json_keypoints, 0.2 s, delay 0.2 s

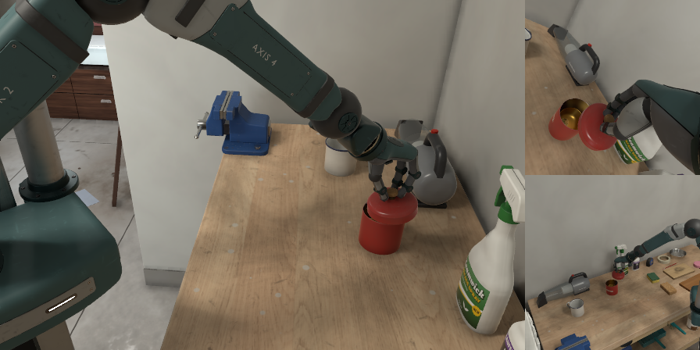R 255 665 965, 5 16 -99, 30 94 17, 12, tips 15 29 124, 23 55 126, 6 57 125. Camera 633 34 1434, -65 55 -53, 64 77 1
{"arm": {"points": [248.7, 645.1, 1083.5, 250.3, 649.6, 962.5, 259.8, 679.6, 968.0], "thumb": [14.8, 29.3, 124.2], "index": [23.1, 55.2, 125.6], "middle": [5.7, 57.2, 124.9]}}

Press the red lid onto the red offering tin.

{"arm": {"points": [220.0, 706.9, 1069.4, 217.9, 699.6, 949.2, 222.8, 719.0, 949.6], "thumb": [17.0, 44.7, 120.2], "index": [21.4, 46.6, 122.5], "middle": [5.5, 50.6, 122.0]}}
